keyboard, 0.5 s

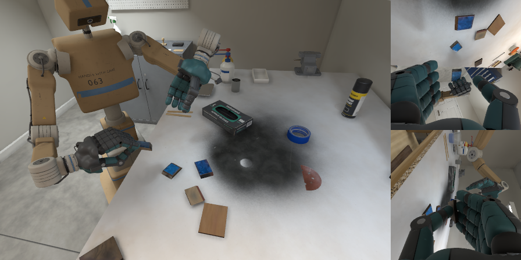R -273 517 596, 79 15 60, 7 -99 15, 5, tips 0 -20 180, 43 11 183, 14 11 183, -14 11 183, -43 11 183. L -72 427 721, -42 75 -51, 33 -40 -86, 85, tips 0 57 181, 43 -54 184, 14 -54 184, -14 -54 184, -43 -54 184. Camera 660, -3 61 79, 100 5 0

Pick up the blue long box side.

R> d97 r47 w55 k14 q6 j13 x5 index 0 1 0 little 0 1 0 L> d1 w1
